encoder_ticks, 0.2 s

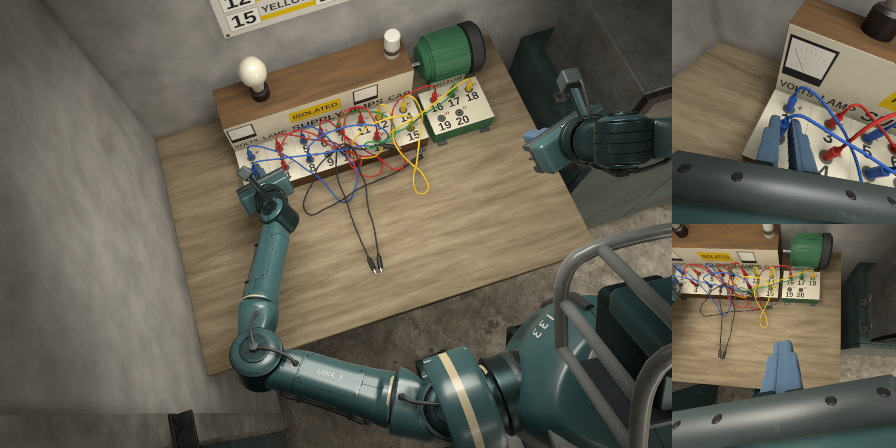R joints 150 25 -105 110 -67 75 64, 400 -41 1260, 53 8 -84, 26 -96 8, 0. L joints 81 61 -101 83 -152 33 75, 658 431 948, 83 16 -54, 19 -98 0, 11. Torso joints 413. Base. Camera 80 329 2051, 34 -3 -94, -30 -95 -8
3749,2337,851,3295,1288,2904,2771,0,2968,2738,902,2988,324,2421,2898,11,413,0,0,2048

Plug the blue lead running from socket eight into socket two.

3748,2336,850,3294,1287,2903,2771,0,2953,2732,906,2977,309,2414,2910,0,413,0,0,2048
